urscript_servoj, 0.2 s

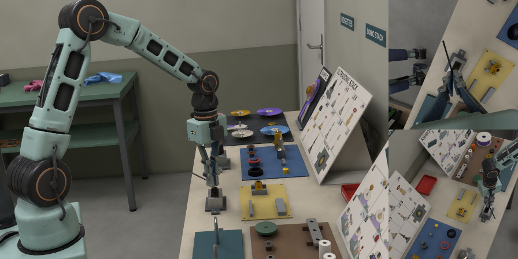R joints -31 24 -13 106 7 50 82, 466 161 82, 0 0 -100, 92 38 0, 3. Torso joints 273. Base. Camera 130 -1048 646, 23 92 -31, 96 -27 -10
servoj([-0.5454, 0.4194, -0.2346, 1.8575, 0.1221, 0.8780, 1.4309])
rq_move(249)
set_torso([0.273])
set_base([0.000, 0.000, 0.0000])

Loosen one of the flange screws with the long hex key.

servoj([-0.4583, 0.4165, -0.1324, 1.8553, 0.0694, 0.8820, 1.0001])
rq_move(255)
set_base([0.000, 0.000, -0.0001])
